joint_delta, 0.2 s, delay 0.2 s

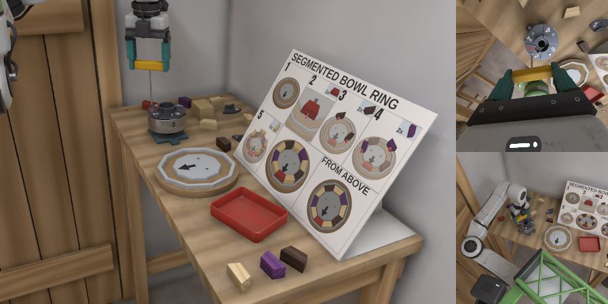R joints -17 100 79 96 -101 -100 112, 714 -253 204, 0 0 -100, -22 -98 0, 75. Torso joints 356. Base. Camera -337 -327 527, 87 -11 -48, -11 -99 4

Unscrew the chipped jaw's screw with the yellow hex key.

R500491507507509507481490
